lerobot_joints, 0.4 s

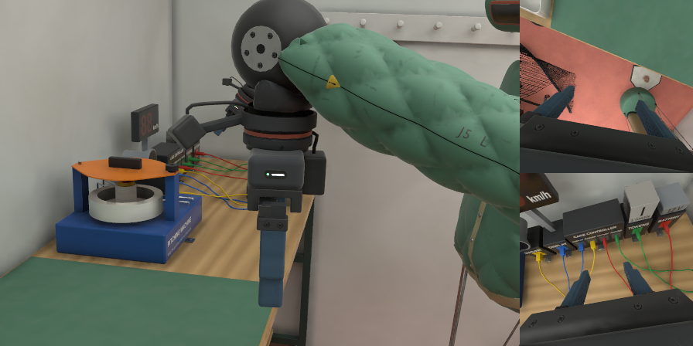R joints 110 87 -109 95 -101 56 20, 762 -763 186, 59 -8 -80, -14 -99 0, 60. L joints -33 92 55 111 99 -110 24, 561 627 332, 0 0 -100, 0 -100 0, 110. Torso joints 609. Base. Camera 556 1166 572, 4 -96 -26, -100 -5 3
{"right_j1.pos": 110.0, "right_j2.pos": 87.0, "right_j3.pos": -109.1, "right_j4.pos": 95.5, "right_j5.pos": -100.6, "right_j6.pos": 55.7, "right_j7.pos": 19.6, "right_grip.pos": 55, "left_j1.pos": -32.8, "left_j2.pos": 91.6, "left_j3.pos": 55.1, "left_j4.pos": 111.0, "left_j5.pos": 99.4, "left_j6.pos": -109.9, "left_j7.pos": 24.0, "left_grip.pos": 100, "t1.pos": 609.3, "forward.pos": 0.0, "left.pos": 0.0, "turn_left.pos": 0.0}

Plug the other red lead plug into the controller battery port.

{"done": true}
